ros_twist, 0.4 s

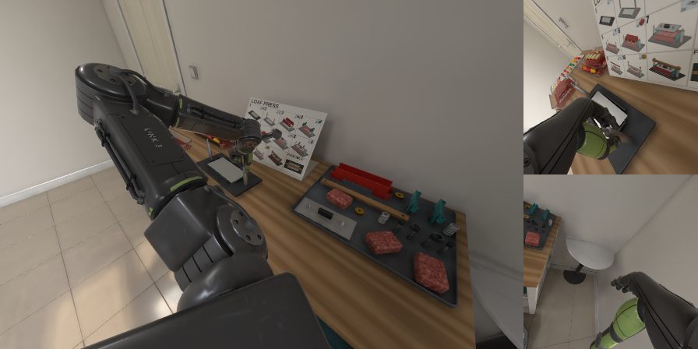R 279 -286 365, 0 0 -100, 100 0 0, 96, tips 15 -12 123, 21 106 124, 4 106 125, -13 107 122, -28 104 102. L 172 641 97, -1 1 -100, 7 -100 -1, 9, tips 16 -34 124, 24 -57 125, 6 -59 125, -9 -40 58, -21 -40 53. Base. Head 71 37. Camera 47 83 498, 26 75 -61, 94 -33 0

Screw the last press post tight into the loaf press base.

right_twist: {linear: {x: -0.001, y: 0.000, z: 0.000}, angular: {x: 0.00, y: 0.00, z: 0.00}}
right_gripper: {position: 0.096}
right_thumb: {thumb_x: 0.000, thumb_y: 0.000, thumb_z: 0.000}
right_index: {index_x: 0.000, index_y: 0.000, index_z: 0.000}
right_middle: {middle_x: 0.000, middle_y: 0.000, middle_z: 0.000}
right_ring: {ring_x: 0.000, ring_y: 0.000, ring_z: 0.000}
right_little: {little_x: 0.000, little_y: 0.000, little_z: 0.000}
left_twist: {linear: {x: -0.002, y: -0.003, z: -0.003}, angular: {x: -0.03, y: 0.03, z: -1.61}}
left_gripper: {position: 0.000}
left_thumb: {thumb_x: 0.000, thumb_y: 0.000, thumb_z: 0.000}
left_index: {index_x: 0.000, index_y: 0.000, index_z: 0.000}
left_middle: {middle_x: 0.000, middle_y: 0.000, middle_z: 0.000}
left_ring: {ring_x: -0.002, ring_y: -0.002, ring_z: -0.001}
left_little: {little_x: -0.001, little_y: -0.002, little_z: -0.003}
cmd_vel: {linear: {x: 0.000, y: 0.000}, angular: {z: 0.000}}
head: {pan: 0.00, tilt: 0.00}
